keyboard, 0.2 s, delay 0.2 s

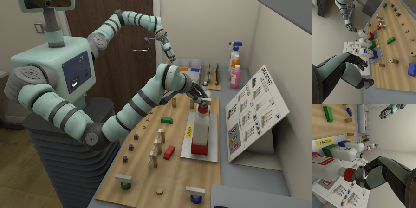R 153 389 645, 68 72 -13, 22 -4 97, 12, tips 13 25 104, 20 49 106, 5 50 105. L 60 376 1081, 32 94 12, -36 0 93, 36, tips 12 -15 104, 20 -63 105, 6 -64 105. Base. Camera 647, -3 52 85, 100 5 0

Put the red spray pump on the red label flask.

R> a1 f2 x12 thumb 0 2 0
